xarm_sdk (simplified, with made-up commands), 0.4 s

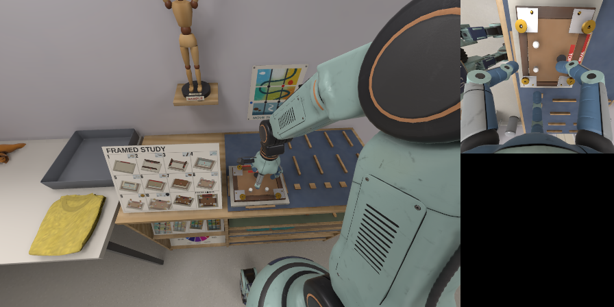R 365 58 150, 0 1 -100, 86 -51 0, 69, tips 0 -43 147, 37 21 147, -37 21 147. Base. Camera 43 205 737, 61 -4 -79, -7 -100 0
arm.set_servo_cartesian([365.3, 57.6, 149.9, -179.8, -0.3, 59.6])
arm.set_gripper_position(412)
arm.move_thumb(0.0, -42.7, 146.7)
arm.move_index(36.7, 21.4, 146.8)
arm.move_middle(-36.6, 21.0, 146.8)
base.move(0.0, 0.0, 0.0)

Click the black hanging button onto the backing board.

arm.set_servo_cartesian([350.9, 58.2, 161.5, -179.5, -0.1, 59.6])
arm.set_gripper_position(420)
arm.move_thumb(0.0, -42.5, 146.6)
arm.move_index(36.6, 21.4, 146.7)
arm.move_middle(-36.6, 21.1, 146.7)
base.move(0.1, 0.1, 0.0)
